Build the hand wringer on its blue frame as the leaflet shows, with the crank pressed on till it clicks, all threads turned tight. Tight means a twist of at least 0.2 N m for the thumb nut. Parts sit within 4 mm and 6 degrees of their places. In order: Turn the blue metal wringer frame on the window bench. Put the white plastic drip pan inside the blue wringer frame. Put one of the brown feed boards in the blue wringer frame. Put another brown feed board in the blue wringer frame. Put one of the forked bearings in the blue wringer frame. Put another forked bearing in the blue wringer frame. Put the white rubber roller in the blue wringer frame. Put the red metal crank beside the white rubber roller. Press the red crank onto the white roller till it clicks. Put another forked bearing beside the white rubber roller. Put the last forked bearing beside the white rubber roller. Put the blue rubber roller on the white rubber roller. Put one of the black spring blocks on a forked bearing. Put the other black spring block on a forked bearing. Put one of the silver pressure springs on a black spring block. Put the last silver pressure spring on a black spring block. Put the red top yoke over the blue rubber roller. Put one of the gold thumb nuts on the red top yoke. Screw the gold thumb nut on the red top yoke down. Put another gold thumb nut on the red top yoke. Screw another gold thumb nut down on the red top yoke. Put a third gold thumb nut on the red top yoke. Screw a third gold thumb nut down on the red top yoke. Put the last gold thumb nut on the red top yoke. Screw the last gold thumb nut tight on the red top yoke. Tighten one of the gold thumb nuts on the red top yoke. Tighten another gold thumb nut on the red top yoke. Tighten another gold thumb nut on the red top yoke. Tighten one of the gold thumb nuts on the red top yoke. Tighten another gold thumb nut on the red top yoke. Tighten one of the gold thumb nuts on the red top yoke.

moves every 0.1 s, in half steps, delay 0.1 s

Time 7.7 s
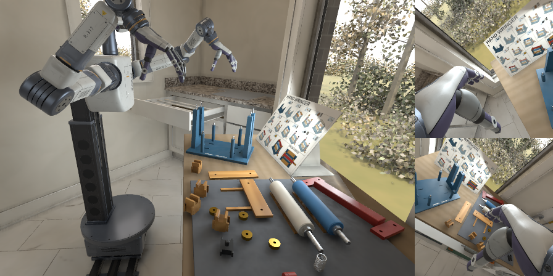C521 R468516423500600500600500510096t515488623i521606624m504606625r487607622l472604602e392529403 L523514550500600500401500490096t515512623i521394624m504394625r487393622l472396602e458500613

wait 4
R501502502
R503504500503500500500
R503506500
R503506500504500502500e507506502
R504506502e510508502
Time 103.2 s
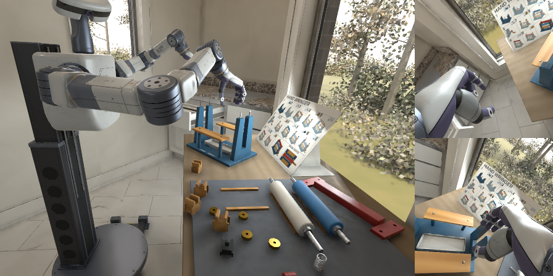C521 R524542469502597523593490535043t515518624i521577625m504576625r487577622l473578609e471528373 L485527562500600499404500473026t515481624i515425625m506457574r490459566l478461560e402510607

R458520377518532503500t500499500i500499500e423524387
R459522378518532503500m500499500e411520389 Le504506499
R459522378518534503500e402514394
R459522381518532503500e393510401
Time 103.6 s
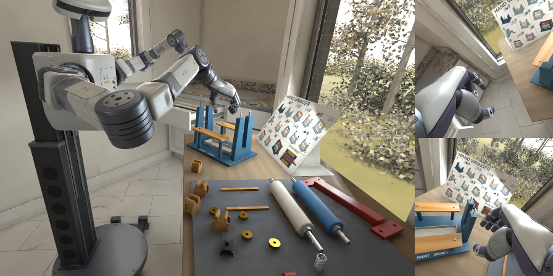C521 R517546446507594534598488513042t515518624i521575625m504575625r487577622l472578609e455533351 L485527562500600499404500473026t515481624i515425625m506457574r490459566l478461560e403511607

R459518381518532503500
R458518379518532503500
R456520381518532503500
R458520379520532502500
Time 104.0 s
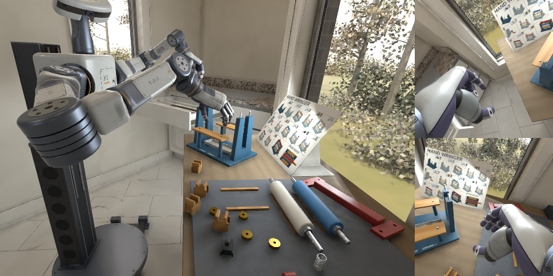C521 R509549423514589543599489490042t515518624i521575625m504575625r487577622l472578609e432532335 L485527562500600499404500473026t515481624i515425625m506457574r490459566l478461560e403511607

R458520379520532502500
R458520379518534503500
R459522381518534503500
R460534385518532503500e364442492
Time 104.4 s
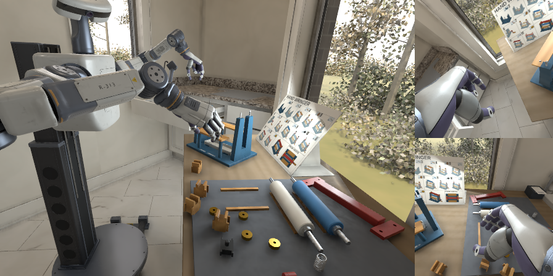C521 R501553401523583550594493468042t515518624i521575625m504575625r487577622l472578609e403523327 L485527562500600499404500473026t515481624i515425625m506457574r490459566l478461560e403511607

R462548391517530502500e382450504
R467572406514526501500
R475592425511520501500
R482610450507514502500
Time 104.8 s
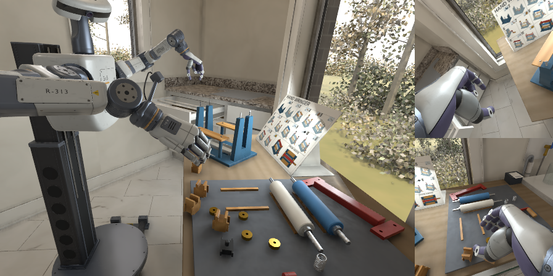C521 R495563382532578554587498451042t515518624i521575625m504575625r487577622l472578609e385515328 L485527562500600499404500473026t515481624i515425625m506457574r490459566l478461560e403511607

R492612471504508502500
R495594488
R500570497
R500536500
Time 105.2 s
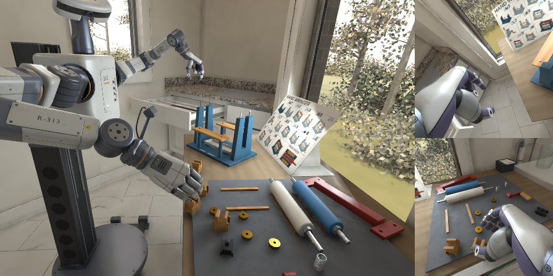C521 R493582376534577555584501447042t515518624i521575625m504575625r487577622l472578609e387518327 L485527562500600500404500473026t515481624i515425625m506457574r490459566l478461560e403511607

hold
R500502500
hold
hold
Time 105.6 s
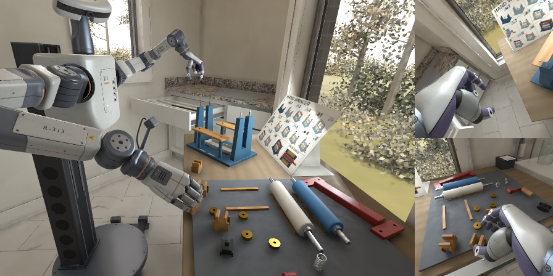C521 R493586376534577554584500446042t515518624i521575625m504575625r487577622l472578609e388518327 L485527562500600500404500473026t515481624i515425625m506457574r490459566l478461560e403511607

hold
R500516500
R499532498
R499544498
R500542497
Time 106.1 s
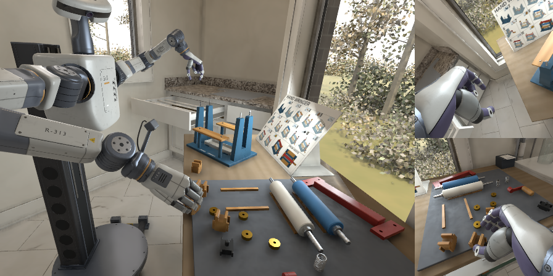C521 R493589376534577554584500446042t515518624i521575625m504575625r487577622l472578609e390520327 L485527562500600500404500473026t515481624i515425625m506457574r490459566l478461560e403511607

R500538500499500498500
R500532500
R500520503
hold
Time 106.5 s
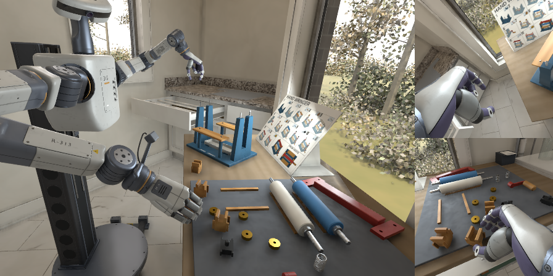C521 R493596376535577554584500446042t515518624i521575625m504575625r487577622l472578609e392522327 L485527562500600500404500473026t515481624i515425625m506457574r490459566l478461560e403511607

R500502500
hold
hold
Rt506509500i500492500
hold
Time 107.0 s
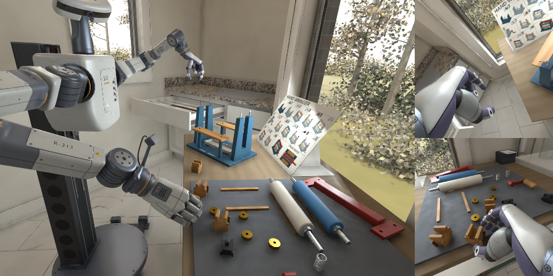C521 R493597376535577554584500446040t516520624i521574625m504575625r487577622l472578609e392522327 L485527562500600500404500473026t515481624i515425625m506457574r490459566l478461560e403511607

hold
hold
Rt501502501i500498500
Rt501503501i500497500
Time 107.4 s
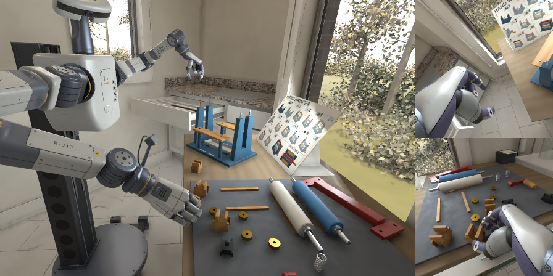C521 R493597376535577554584500446031t521526625i521568625m504575625r487577622l472578609e392522327 L485527562500600500404500473026t515481624i515425625m506457574r490459566l478461560e403511607

Rt501504501i500496500
Rt500505499i500496499
Rt500505498i500495499
R500500500t500506496i500495498
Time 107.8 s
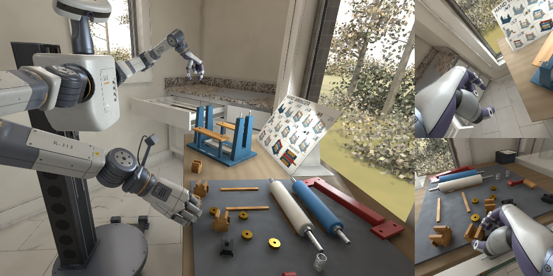C521 R493597376535577554584500446030t521526625i521568626m504575625r487577622l472578609e392522327 L485527562500600500404500473026t515481624i515425625m506457574r490459566l478461560e403511607

hold
hold
hold
R500486500
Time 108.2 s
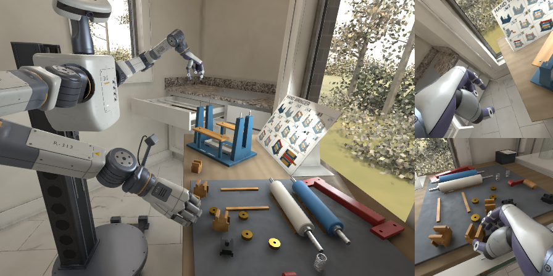C521 R493597376535577554584500446029t521527623i521568625m504575625r487577622l472578609e392522327 L485527562500600500404500473026t515481624i515425625m506457574r490459566l478461560e403511607

R500474500
R500458500
R500454500
R500454500
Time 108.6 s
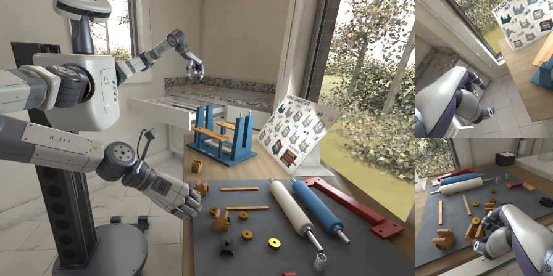C521 R493590376535577554584499446029t521527623i521568625m504575625r487577622l472578609e390520327 L485527562500600500404500473026t515481624i515425625m506457574r490459566l478461560e403511607

R500464500
R500480500
R500492500
hold
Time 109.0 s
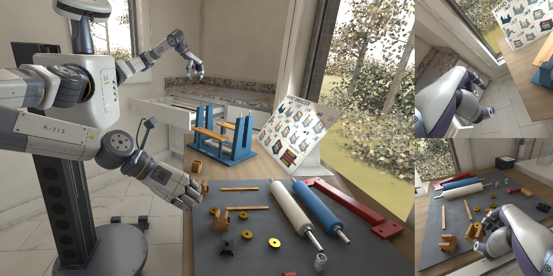C521 R493585376535577554584500446029t521527623i521568625m504575625r487577622l472578609e388518327 L485527562500600500404500473026t515481624i515425625m506457574r490459566l478461560e403511607

R500500500
hold
R505494509
R514482527500502500500
R526468551502504499500
R537454573502508499500
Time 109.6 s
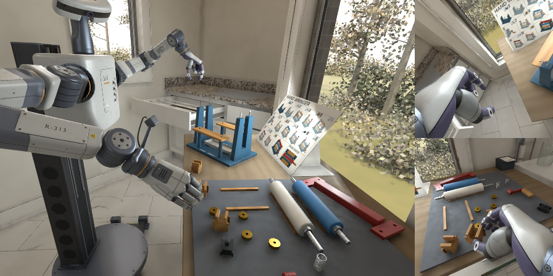C521 R494583379535577554584500446029t521527623i521568625m504575625r487577622l472578609e391520327 L485527562500600500404500473026t515481624i515425625m506457574r490459566l478461560e403511607

R543446587502508499500
R546440594499508498500
R546440594499508498500
R547440596500508497500
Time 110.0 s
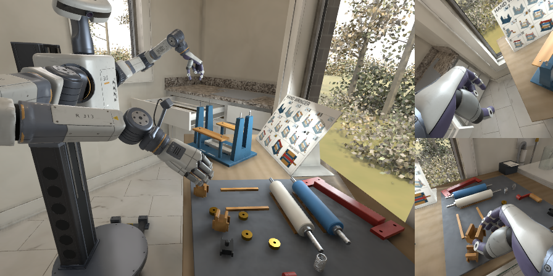C521 R503573395539576552581499441029t521527623i521568625m504575625r487577622l472578609e408527328 L485527562500600500404500473026t515481624i515425625m506457574r490459566l478461560e403511607

R547442596500508497500e626526531
R548442593500508497500e628514540
R548440593500508497500e631506555
R546442594502508499500
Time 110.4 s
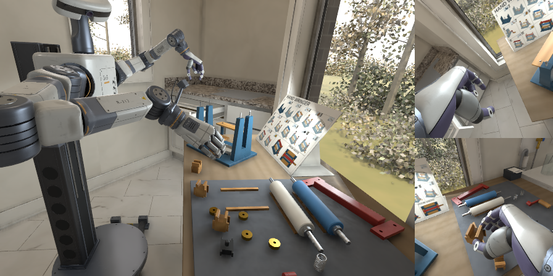C521 R512562413543576550578498437029t521527623i521568625m504575625r487577622l472578609e432530335 L485527562500600500404500473026t515481624i515425625m506457574r490459566l478461560e403511607

R547440596502508499500
R546444594499508498500
R549440594500508497500e609482592
R546442594500508497500e596476592
